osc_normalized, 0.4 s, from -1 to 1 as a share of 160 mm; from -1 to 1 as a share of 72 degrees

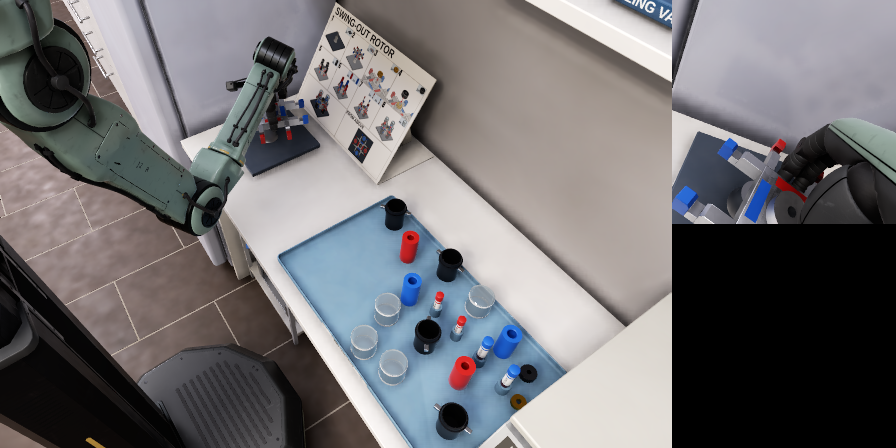R 536 340 142, 0 0 -100, 41 91 0, 70, tips 20 11 149, 31 100 150, 9 100 150, -14 51 67. Base. Camera 91 -565 949, 36 51 -79, 81 -59 -2

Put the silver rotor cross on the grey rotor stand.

[0.058, 0.318, -0.017, 0.001, 0.002, 0.258, 0.04, 0.000, 0.000, 0.000, 0.000, 0.000, 0.000, 0.000, 0.000, 0.000, 0.000, 0.000, 0.000, 0.000, 0.000, 0.000]
